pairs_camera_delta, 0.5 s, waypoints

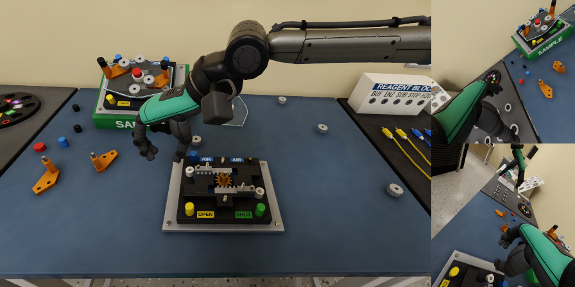R -91 18 377, -13 73 67, -98 -19 2, 29, tips 15 25 124, 23 69 125, 6 69 125, -10 40 66, -21 39 60. L -453 0 292, -6 73 69, 10 69 -72, 96, tips 15 12 123, 21 -106 124, 4 -106 125, -13 -107 122, -28 -104 102. Base. Head -16 32. Camera 379, 6 -73 -69

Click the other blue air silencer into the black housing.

R: position x=-186 y=-48 z=+57 rotation rx=-0.7 ry=+14.7 rz=+14.5 thumb thumb_x=+0 thumb_y=-1 thumb_z=+0 middle middle_x=-1 middle_y=+0 middle_z=+0 ring ring_x=+0 ring_y=+0 ring_z=+0 little little_x=+0 little_y=+0 little_z=+0 | L: position x=+0 y=+1 z=+0 rotation rx=+0.0 ry=-0.1 rz=+0.0 thumb thumb_x=+0 thumb_y=+0 thumb_z=+0 middle middle_x=+0 middle_y=+0 middle_z=+0 | base forward=+0 left=+0 turn_left=+0.0 | head pan=-0.2 tilt=-0.1
